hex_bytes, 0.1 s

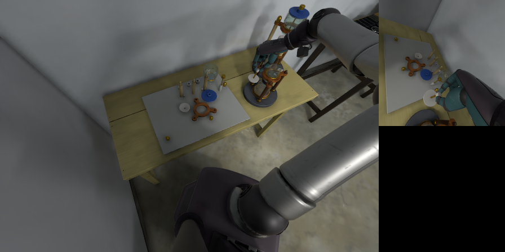R 298 492 526, 0 100 0, -92 -1 40, 0, tips 15 36 124, 16 58 125, 7 45 62, -10 43 55, -22 42 51. Camera 749, 0 89 45, 100 0 0

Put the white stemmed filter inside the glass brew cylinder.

70E7687C17FD803876FFF800800800800800800800800800800800800800800800
